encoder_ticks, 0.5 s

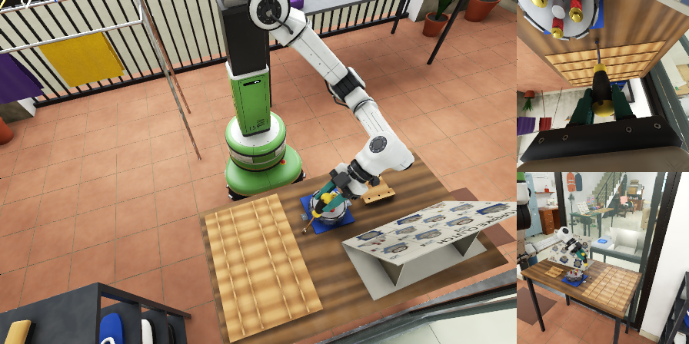R joints -74 43 80 90 -85 -84 75, 774 16 187, 9 -69 -72, 99 12 1, 33. Torso joints 589. Base. Camera 1072 -222 884, -55 10 -83, 28 96 -7
1201,2538,2962,3068,1083,1094,2900,33,589,0,0,2048

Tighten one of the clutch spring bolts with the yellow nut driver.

1270,2648,3003,3141,1220,1059,2723,30,588,0,0,2048
